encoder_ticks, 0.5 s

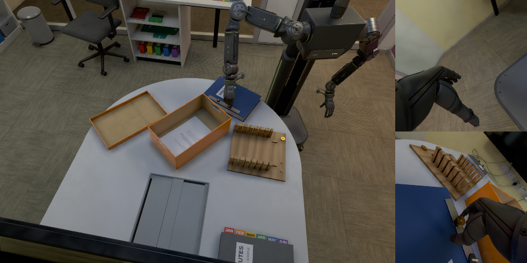R joints 54 120 -108 116 42 -1 44, 234 -532 818, 0 0 -100, 99 -10 0, 28, tips 12 13 105, 11 70 106, 6 36 62, -8 34 55, -18 33 50. L joints -26 42 -60 83 -69 -42 124, 106 244 502, 0 0 -100, -100 0 0, 81, tips 13 10 103, 18 -89 104, 3 -90 105, -11 -90 102, -24 -88 86. Torso joints 698. Base. Camera 1180 -835 1914, -57 7 -82, 10 100 1
2666,3409,819,3364,2520,2032,2550,28,12,13,105,11,70,106,6,36,62,-8,34,55,-18,33,50,1750,2530,1365,2995,1268,1572,3457,81,13,10,103,18,-89,104,3,-90,105,-11,-90,102,-24,-88,86,698,0,0,2048

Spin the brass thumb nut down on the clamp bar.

2626,3410,833,3341,2526,2071,2554,24,12,13,105,13,62,105,6,36,62,-8,34,56,-18,33,50,1749,2530,1365,2995,1268,1571,3457,81,13,10,103,18,-89,104,3,-90,105,-11,-90,102,-24,-88,86,698,0,0,2048
